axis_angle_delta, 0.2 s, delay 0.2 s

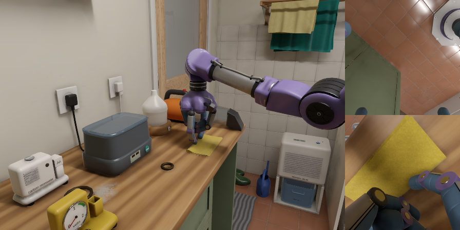R 691 -536 25, 0 0 -100, 100 0 0, 0, tips 0 20 147, 27 0 179, 0 -24 109, -27 0 179. L 444 405 245, 0 0 -100, 0 -100 0, 195, tips 0 110 179, 110 0 179, 0 -110 179, -110 0 179. Camera 389 250 379, 44 -85 -30, -89 -45 -2

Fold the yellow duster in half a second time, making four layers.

right position: -2.9 -0.4 0.0; rotation: 0.38 -0.92 -0.11 0.1; thumb: 0.0 1.0 -1.4; index: 0.0 0.0 0.0; middle: 0.0 -0.2 0.5; ring: 0.0 0.0 0.0
left position: 0.0 0.0 0.0
